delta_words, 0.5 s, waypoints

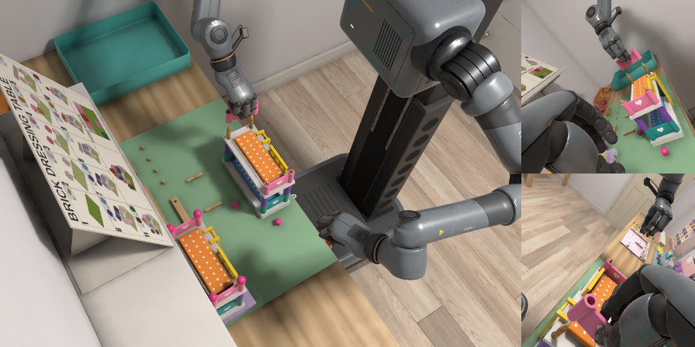R 22 1163 868, 1 100 0, 58 0 -81, 0, tips 17 38 123, 24 57 124, 6 53 125, -13 42 57. L 241 1168 521, -26 94 22, 74 34 -58, 22, tips 17 -28 124, 25 -67 124, 6 -66 124, -13 -40 66. Base. Camera 1415, 5 86 50, 100 -6 0

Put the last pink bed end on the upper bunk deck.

R left 2 down 10 away 1 tipnear 3 ccw 8 tipleft 1 close 1t502519492i499491497m500488494r500499501 L tipaway 0t500501499i500500500m500499500r500500500
